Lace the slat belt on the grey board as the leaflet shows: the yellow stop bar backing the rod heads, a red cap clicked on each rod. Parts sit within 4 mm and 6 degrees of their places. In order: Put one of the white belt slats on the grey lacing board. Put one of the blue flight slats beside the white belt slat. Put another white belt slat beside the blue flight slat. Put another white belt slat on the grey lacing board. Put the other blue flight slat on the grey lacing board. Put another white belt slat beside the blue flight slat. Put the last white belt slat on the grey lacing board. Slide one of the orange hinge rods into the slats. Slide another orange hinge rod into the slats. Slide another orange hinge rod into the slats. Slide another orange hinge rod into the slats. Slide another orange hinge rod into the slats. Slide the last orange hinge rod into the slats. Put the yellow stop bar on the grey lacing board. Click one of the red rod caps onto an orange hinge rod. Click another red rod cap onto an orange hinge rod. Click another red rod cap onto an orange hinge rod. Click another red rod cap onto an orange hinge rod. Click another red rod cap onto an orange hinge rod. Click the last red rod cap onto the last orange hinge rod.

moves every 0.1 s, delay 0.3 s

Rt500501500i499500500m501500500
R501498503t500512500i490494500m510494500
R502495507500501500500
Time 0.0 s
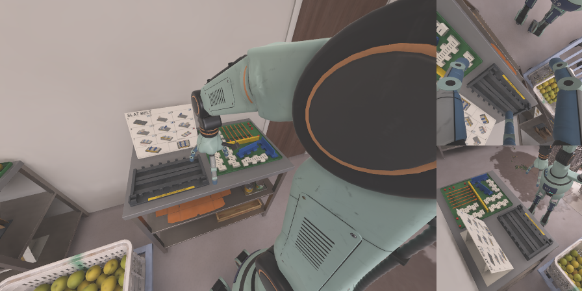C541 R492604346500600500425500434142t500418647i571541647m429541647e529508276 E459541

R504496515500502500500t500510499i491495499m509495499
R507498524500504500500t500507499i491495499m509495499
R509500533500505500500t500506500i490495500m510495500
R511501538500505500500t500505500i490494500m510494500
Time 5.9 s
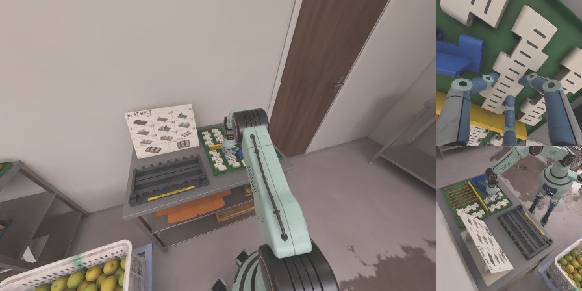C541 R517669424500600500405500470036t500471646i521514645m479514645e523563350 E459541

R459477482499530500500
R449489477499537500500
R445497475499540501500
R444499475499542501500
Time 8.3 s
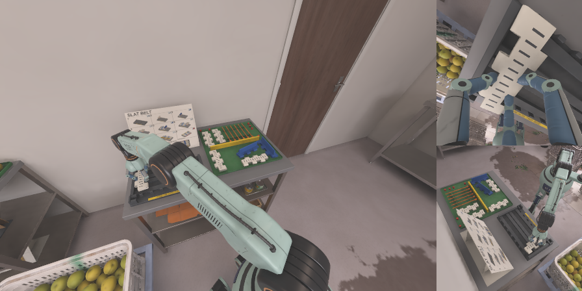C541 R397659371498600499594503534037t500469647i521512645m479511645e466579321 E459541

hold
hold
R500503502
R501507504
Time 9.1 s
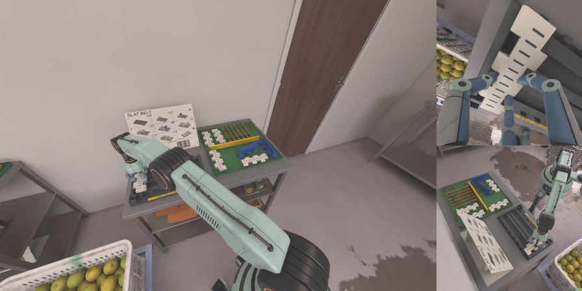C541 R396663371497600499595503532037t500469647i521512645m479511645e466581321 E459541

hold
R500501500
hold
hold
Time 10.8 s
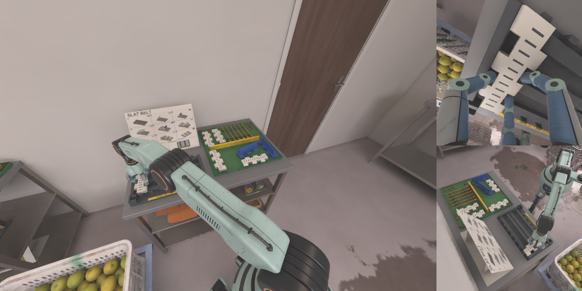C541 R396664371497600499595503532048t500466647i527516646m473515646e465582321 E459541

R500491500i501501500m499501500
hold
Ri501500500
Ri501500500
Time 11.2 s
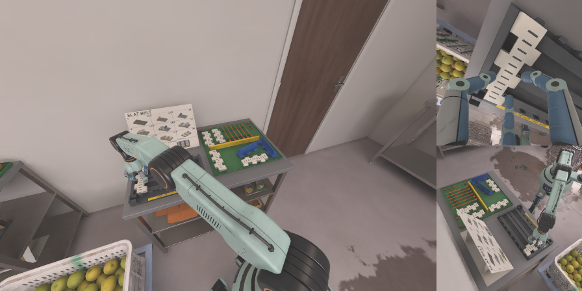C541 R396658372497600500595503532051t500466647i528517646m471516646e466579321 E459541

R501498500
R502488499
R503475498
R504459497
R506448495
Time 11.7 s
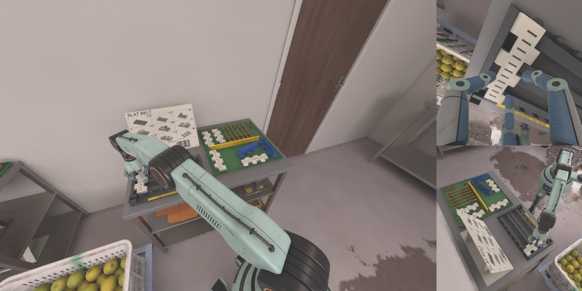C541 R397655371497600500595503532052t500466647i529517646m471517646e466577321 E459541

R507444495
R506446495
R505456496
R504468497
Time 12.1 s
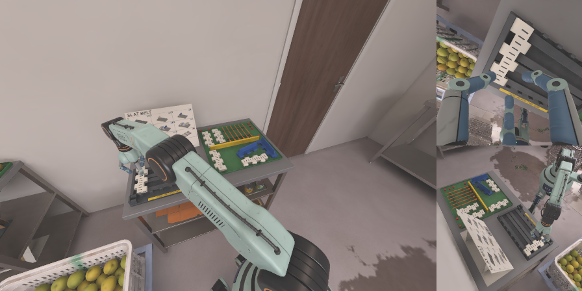C541 R399633369497600500595503532052t500466647i529517646m471517646e470565318 E459541

R502483499
R500495500
hold
hold
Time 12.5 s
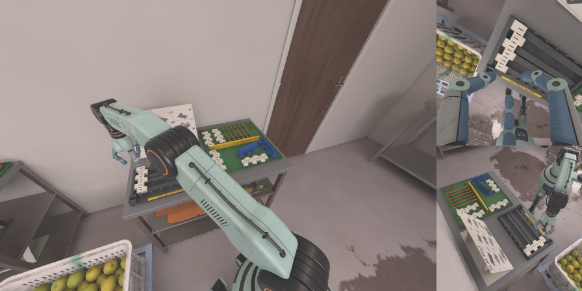C541 R400621368497600500595503532052t500466647i529517646m471517646e472559317 E459541

hold
B502497496
B507492490
B511485482
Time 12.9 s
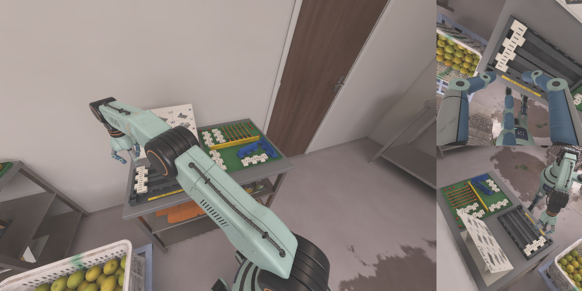C541 R400621368497600500595503532052t500466647i529517646m471517646e471560317 E459542

B515479475
B519475469
B523471464
B524468461
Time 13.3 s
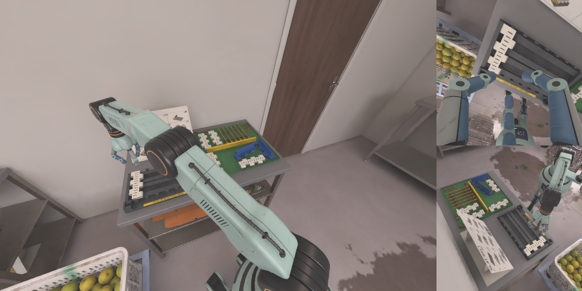C541 R400621368497600500595503532052t500466647i529517646m471517646e472560317 E459541

B525465458
B526464456
B527463456
B526465458
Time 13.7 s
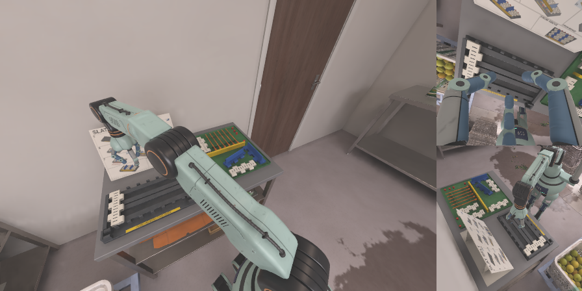C541 R400621368497600499595503532052t500466647i529517646m471517646e472560317 E459542

B524467460
B522470463
B519474468
B516479473
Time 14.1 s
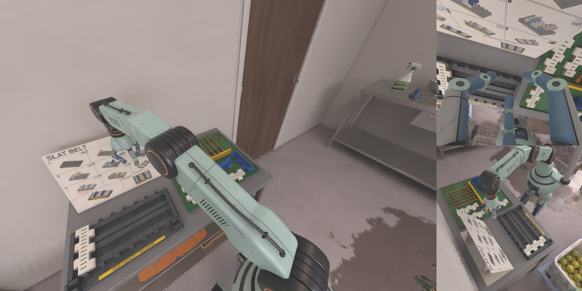C541 R400621368497600499595503532052t500466647i529517646m471517646e471560314 E459542

B512484480
B508490487
hold
hold
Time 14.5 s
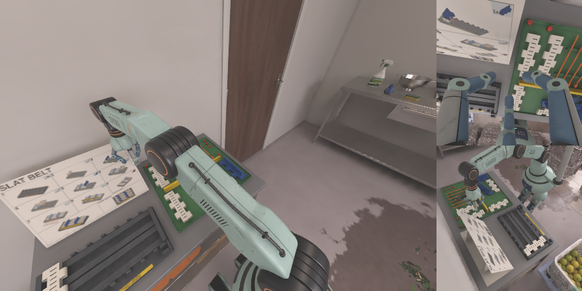C541 R400621368497600499595503532052t500466647i529517646m471517646e472560316 E459542

hold
hold
hold
hold
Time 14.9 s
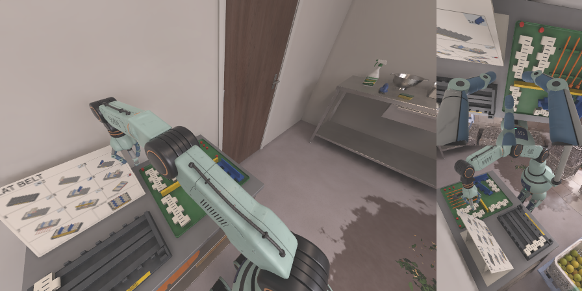C541 R400621368497600500595503532052t500466647i529517646m471517646e472560317 E459541

hold
E501500
E516504
E544511
E578520
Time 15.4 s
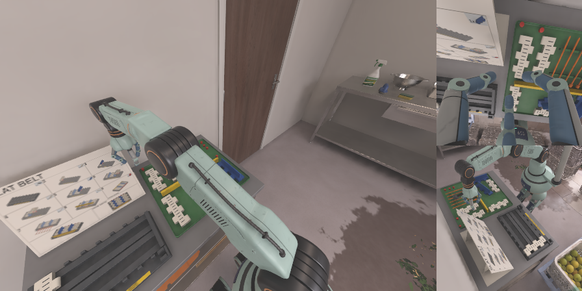C541 R400621368497600499595503532052t500466647i529517646m471517646e472560317 E459541

E606527
E620531
E617530
E597525
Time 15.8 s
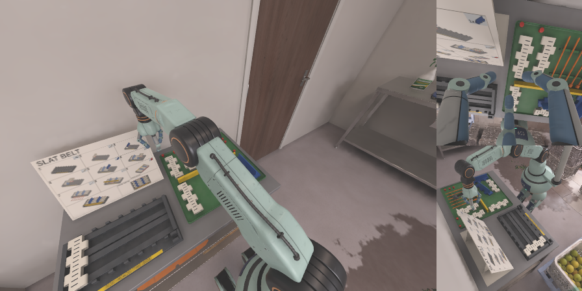C545 R441620391497600500600503505052t500466647i529517646m471517646e495559322 E474545

E563516
hold
hold
hold
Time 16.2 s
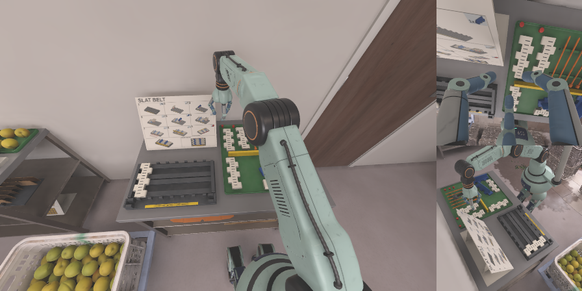C551 R515618402498600501592503462052t500466647i529517646m471517646e534557316 E500552

hold
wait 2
R509497495500493500500t500504500i497499500m503499500
R519495488500485500500t500512500i490494500m510494500
R534495478501475499500t500512500i490494500
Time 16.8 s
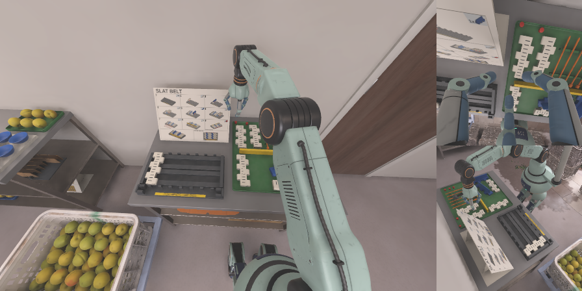C552 R522618401498600502591503458052t500466647i529517646m471517646e538556315 E502553

R546497471501466499500t500502499i497499499m502499499
R550498468500461499500t500508497i491495496m509495496
R552500467500459499500t500503499i497498499m503499499
R553500467500459499500t500509498i490494497m510494497
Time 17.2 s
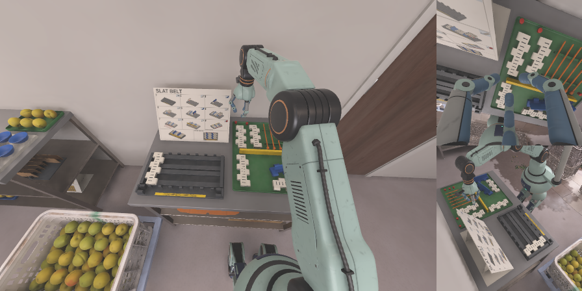C552 R533616394498600502599502485032t500477647i521512647m479512646e545541306 E502553

R554499467500459498500t500511496i486492494m514492494
R553499467500459498500t500498501i502501502m498501502
R552500467500459499500t500494503
R552500467499459499500m491505505
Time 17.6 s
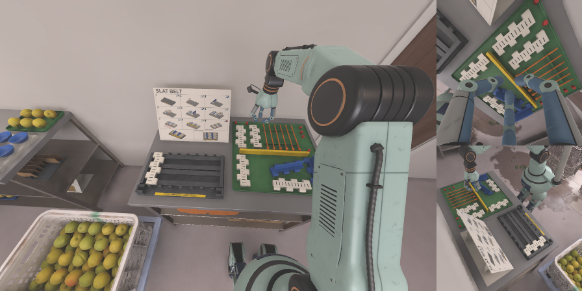C552 R556616380498600501589501545017t500483645i514508644m486508644e555528295 E502553

R552502468499460498500
R551508469500460498500
R549517469500461499500
R543530473499467499500
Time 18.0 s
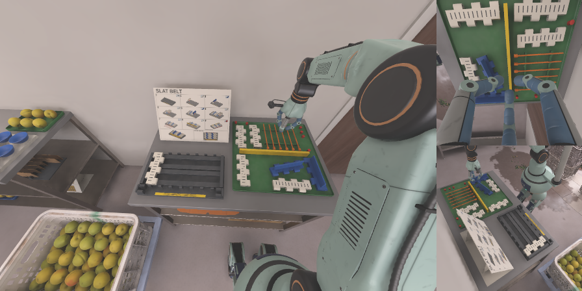C552 R581617363499600501540500591025t500479647i517510646m482510646e562521285 E502553

R535542479499473499500
R525551486499481499500
R514553492500489499500
R506545496500494499500
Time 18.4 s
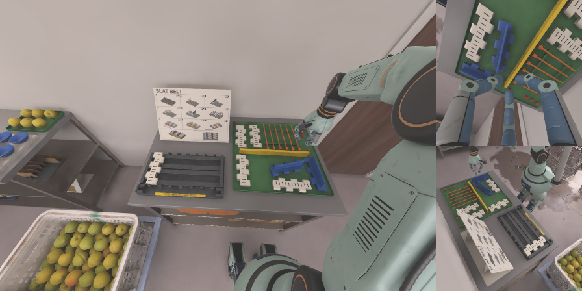C552 R598626353499600501496499600025t500479647i518510646m482510647e569522285 E502553

R501530498
R500517499
R500507500
hold
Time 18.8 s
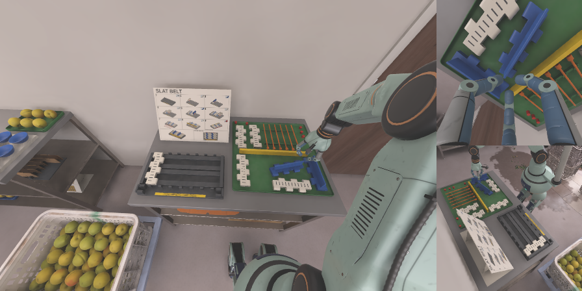C552 R604647349500600500480500598025t500479647i518510646m482510647e574529291 E502553

hold
hold
R500510501
R500520502500501500500
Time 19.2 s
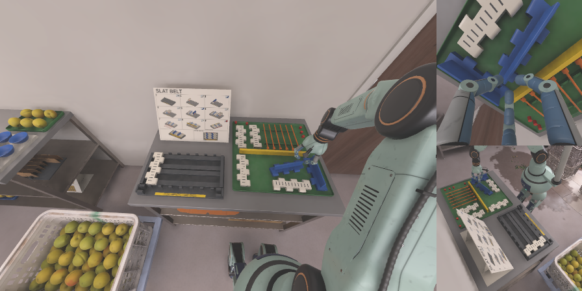C552 R604650349500600500480500598025t500479647i518510646m482510647e574529292 E502553

R500522502
R500519501
R499510500
hold
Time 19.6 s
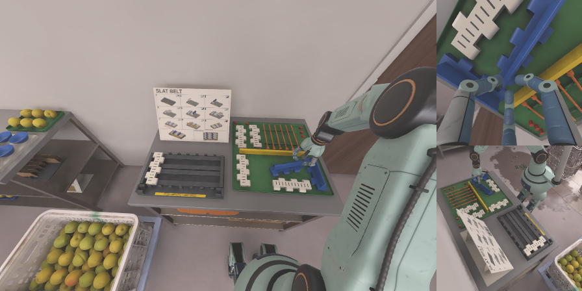C552 R604656349500600500481500598025t500479647i518510646m482510647e576533295 E502553

R500500500
hold
Rt500505500i496498500m504497500
hold
Rt500505500i496498500m505497500
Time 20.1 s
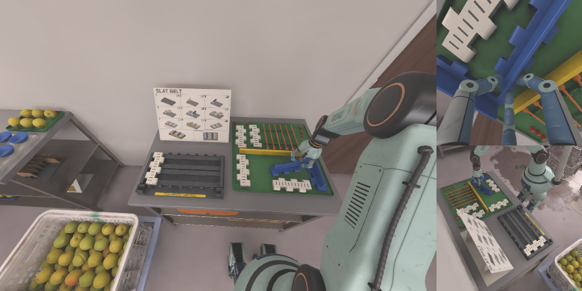C552 R604659350500600500481500598025t500479647i518510646m482510647e576534296 E502553

Rt500505500i496498500m505498500
Rt500505500i496498500m505498500
Rt500505500i496498500m505497500
Rt500500499i496497500m505497500
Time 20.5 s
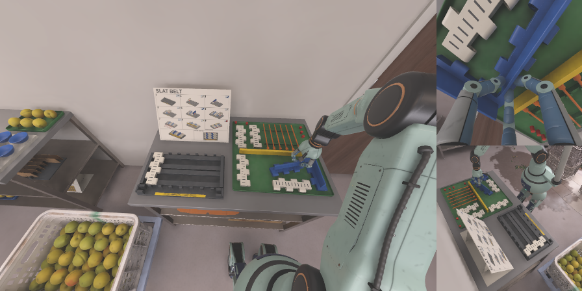C552 R604659350500600500481500598014t500485647i514508646m487507647e576534296 E502553

Rt500500499i500499500m505496499
Rm506496499
Rt500506498i495497497m505497497
Rt500512495i487493493m511493493
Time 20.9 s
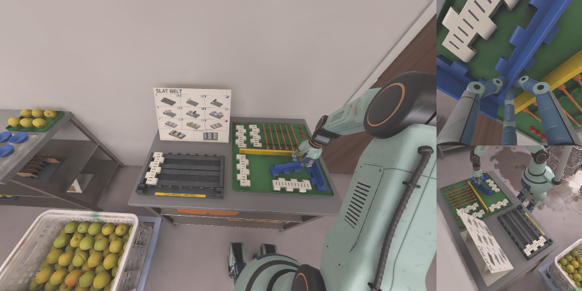C552 R604659350500600500481500598008t500486647i510506647m491506648e576534296 E502553

Rt500517491i481489488m516489487
Rt500517490i483488488m517487486
Rt500517491
Rm516487487
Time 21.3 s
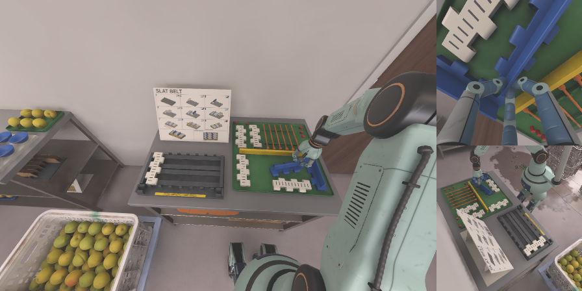C552 R604659349500600500481500598002t500488646i506505645m495505646e576534296 E502553

Ri485488489
Rt500516491
R500498500
R500487500i486488489m515486487
R500474500
R498459500500501500500
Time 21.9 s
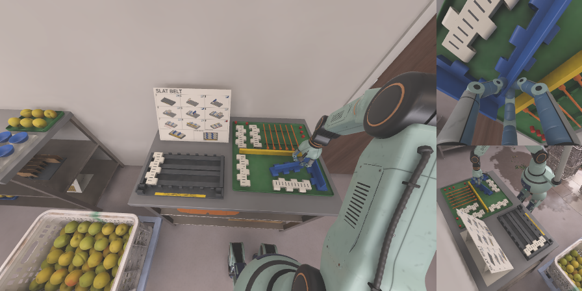C552 R604659349500600500481500598002t500488646i506505645m495505646e576534296 E502553

R493449499500502500500
R476455499500507500500t500517491i486487490m514486489
R457468498500513500500
R445485498499517501500
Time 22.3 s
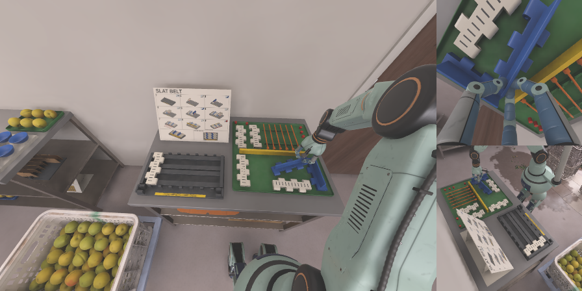C552 R603646349500600500482500598002t500488646i507504645m495504646e572526289 E502553

R439495498499519501500
R440500498500519501500t500518490i487487489m513486488
R438500498500519501500
R438500498500519501500
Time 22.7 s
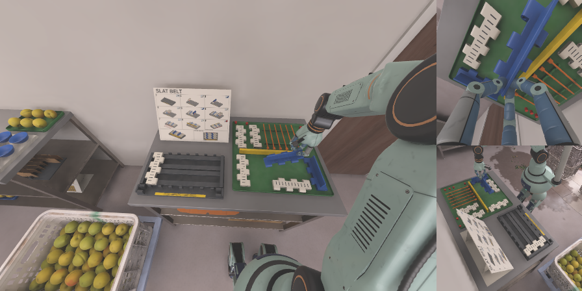C552 R584634349501600500502500600001t500488647i506504645m495504646e562519283 E502553

R439500498500519501500
R439501497500519501500
R439501497500519501500i488487490m512485489
R438500498500519502500
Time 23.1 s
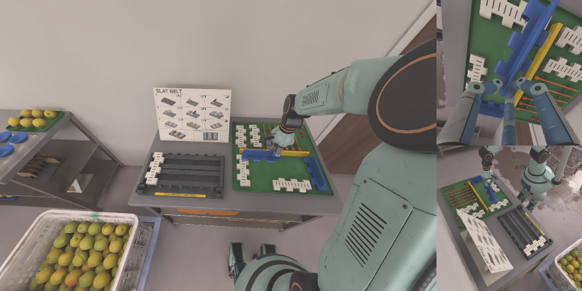C552 R554634348501600500534499594001t500487647i506504645m495504646e552517280 E502553

R437500498500520502500
R438500498500520501500
R438501498501519501500
R439501498501519501500
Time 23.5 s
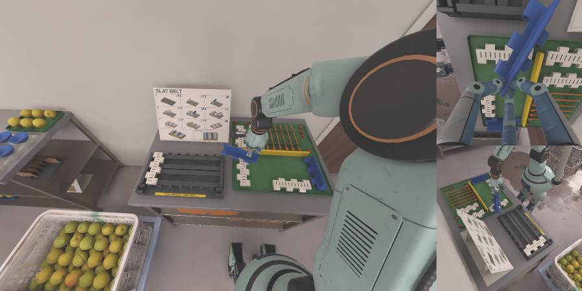C552 R527634347501600500560499580001t500487647i506504645m495504646e543518281 E502553

R438500497500519501500t500519489i489487490m511485490
R439500498500519502500
R438500498501519502500
R438500498501519501500
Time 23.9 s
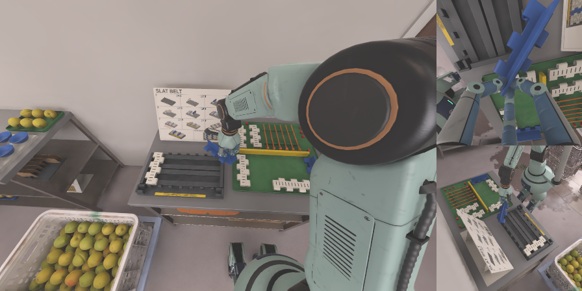C552 R501634346502600501580498560001t500487647i506503645m495503646e533521283 E502553

R439500497500519501500
R438501497500519501500
R439501498501519501500i490487490m510485490
R439501498501519501500
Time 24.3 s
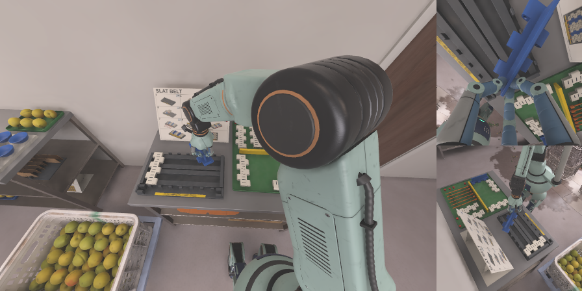C552 R477634345501600501593498538001t500487647i506503645m495503646e519528286 E502553

R440504497501519501500
R451518498501516501500
R462532498500512501500i491487491m509485490
R479534499500507501500
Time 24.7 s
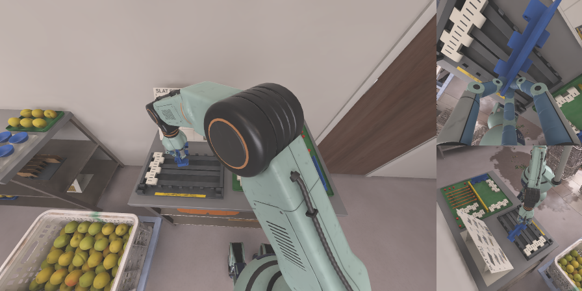C552 R447635344501600501600498506002t500487647i507503645m495503646e504540288 E502553

R494527500
R501516501
R501507501
hold
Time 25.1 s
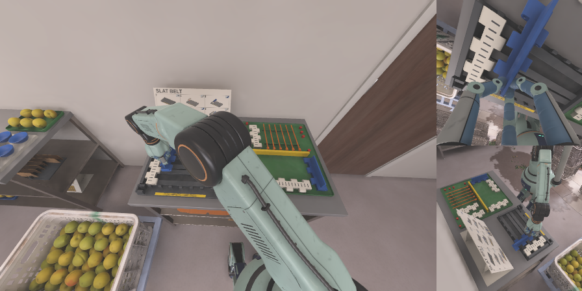C552 R437648343501600501600499494002t500487647i507503645m495503646e496551291 E502553

R500501500t500520488i492486492m509485491
hold
hold
R501499492503500502500
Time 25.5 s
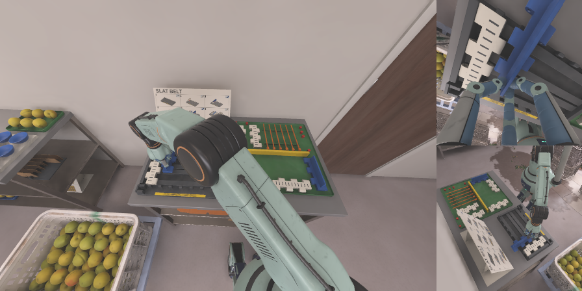C552 R436650344501600501600499494002t500487647i506503645m495503646e495552291 E502553

R501498483505501503500
R500497476504501501500
R499499474
R499500476500500500500
R499500479
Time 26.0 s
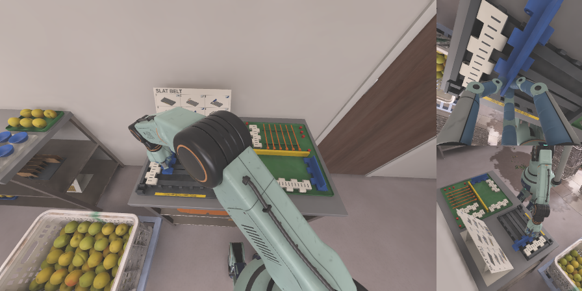C552 R437650337498600506600502493002t500487647i507503645m495503646e497545287 E502553

R499500486
R500500493
hold
hold
